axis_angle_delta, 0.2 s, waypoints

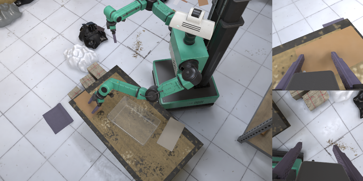R 491 -306 453, 0 0 -100, 0 -100 0, 80. L 709 181 324, 60 18 -78, 29 -96 0, 70. Camera 420 751 1618, -2 -45 -89, -99 12 -4

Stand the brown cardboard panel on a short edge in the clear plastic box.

right position: 0.0 0.0 0.0; rotation: -0.51 -0.85 -0.10 0.1
left position: 0.1 -0.1 -0.4; rotation: -0.87 -0.45 -0.21 0.3
